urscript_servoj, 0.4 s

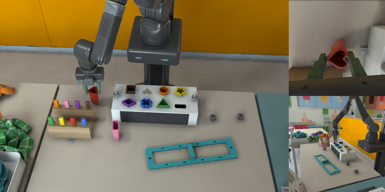R joints 22 43 97 -1 40 -30, 453 -231 86, 0 0 -100, -14 99 0, 43. Torso joints 488. Base. Camera 1396 104 1125, -67 -8 -74, -11 99 0
servoj([0.3848, 0.7486, 1.6939, -0.0093, 0.6995, -0.5228])
rq_move(155)
set_torso([0.488])
set_base([0.000, 0.000, 0.0000])

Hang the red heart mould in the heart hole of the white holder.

servoj([0.3418, 0.5562, 1.6770, -0.0067, 0.9106, -0.3329])
rq_move(162)
